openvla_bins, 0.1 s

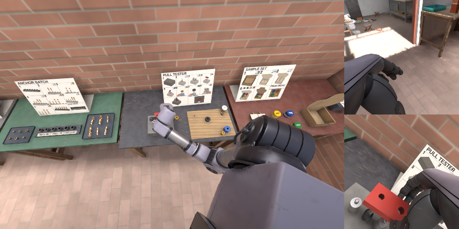R -54 4 825, -1 47 88, -11 -88 46, 38, tips 15 21 124, 23 74 125, 5 74 125, -13 74 121, -33 69 109. L -229 620 546, -49 25 83, 18 -91 38, 96, tips 15 12 123, 26 -105 124, 5 -106 125, -16 -106 122, -40 -102 103. Base. Head -59 63. Camera 1748, 0 -45 -89

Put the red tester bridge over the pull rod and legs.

121 127 130 128 128 128 61 128 128 128 128 128 128 128 128 128 128 128 128 128 128 128 128 128 128 128 128 128 255 128 128 128 128 128 128 128 128 128 128 128 128 128 128 128 128 128 128 128 128
